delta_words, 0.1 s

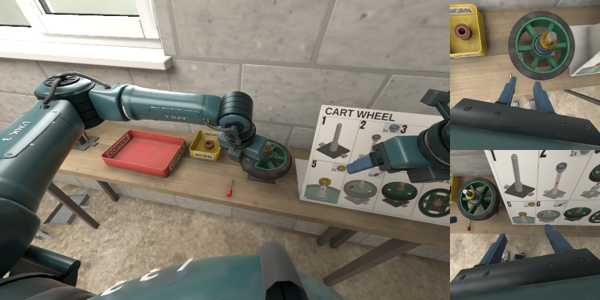R 319 282 246, 0 89 46, 100 0 2, 78. L 60 363 349, 19 93 31, 86 0 -51, 36. Base. Head 14 43. Camera 1305, 0 68 73, 100 0 0

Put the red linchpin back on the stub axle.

R right 0 tipaway 0 L left 32 down 13 near 25 tipnear 3 ccw 7 tipleft 1
